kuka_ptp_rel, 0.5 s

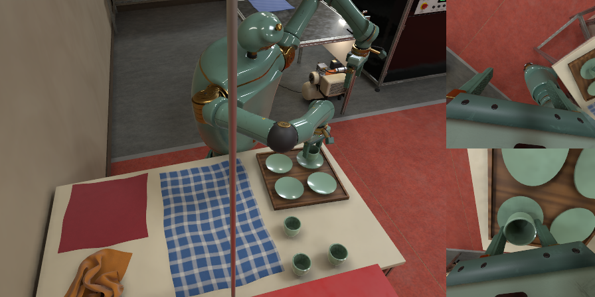R joints 110 8 -104 106 -113 90 -93, 410 25 866, 0 0 -100, -30 -95 0, 57. L joints 13 135 0 122 153 -80 46, 390 373 1031, 1 0 -100, 0 -100 0, 110. Torso joints 232. Base. Camera 734 -900 1774, -47 55 -69, 77 64 -2

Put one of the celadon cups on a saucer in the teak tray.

R: PTP_REL {A1 -0.34, A2 -0.39, A3 -0.59, A4 -0.26, A5 -0.21, A6 -0.13, A7 -0.31}
R: GRIP(46.7)
